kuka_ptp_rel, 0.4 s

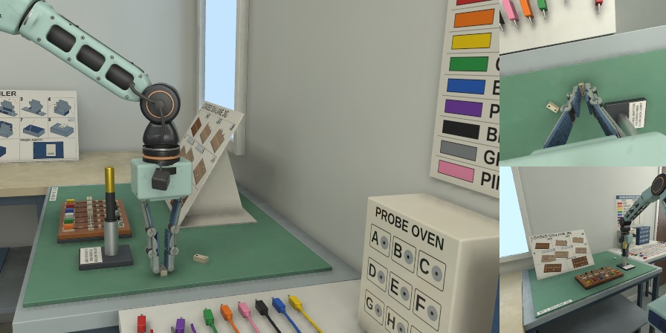R joints 28 30 14 94 -8 57 -107, 522 -158 34, 0 0 -100, -100 -10 0, 12. Torso joints 256. Base. Camera 396 -974 374, 33 92 -20, 94 -33 3

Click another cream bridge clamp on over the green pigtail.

PTP_REL {A1 -1.66, A2 -3.12, A3 0.76, A4 -1.97, A5 0.78, A6 5.04, A7 2.23}
GRIP(0.0)
